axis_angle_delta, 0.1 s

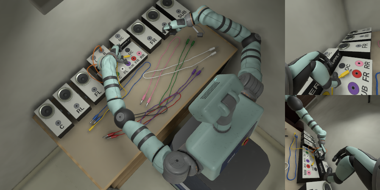R 559 -242 231, 32 39 -86, 55 66 50, 12, tips 14 22 91, 14 57 91, 5 36 62. L 699 -53 99, -15 -39 -91, -80 59 -12, 12, tips 14 -22 90, 14 -57 92, 6 -37 63. Base. Camera 135 388 1421, 23 -25 -94, -73 -68 0

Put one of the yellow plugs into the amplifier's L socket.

right position: 0.0 0.0 0.0; rotation: -1.00 0.03 0.00 0.1; gripper: 1.3; thumb: 0.0 0.0 0.0; index: -0.1 0.1 0.0; middle: 0.0 0.0 -0.1
left position: -0.1 -0.2 -0.3; rotation: 0.10 0.21 0.97 0.2; gripper: 1.2; thumb: 0.0 0.0 0.1; index: 0.1 -0.1 0.0; middle: 0.0 0.0 0.0
base: 0.0 0.0 0.0
